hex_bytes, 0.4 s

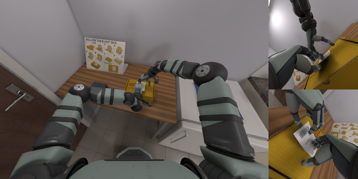R 84 542 480, 13 99 2, -96 13 26, 63, tips 13 1 105, 17 77 105, 3 78 105, -11 77 102. L 40 523 425, 5 77 64, -7 64 -77, 21, tips 12 -20 104, 20 -54 105, 5 -54 105, -9 -35 52. Base. Head 0 52. Camera 635, 0 79 62, 100 0 0

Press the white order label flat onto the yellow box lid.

8008008008008008003488008008008008008008008008008008008007F58237D6800800800B918107F480C8008008008007F580D80080280C800800800800800
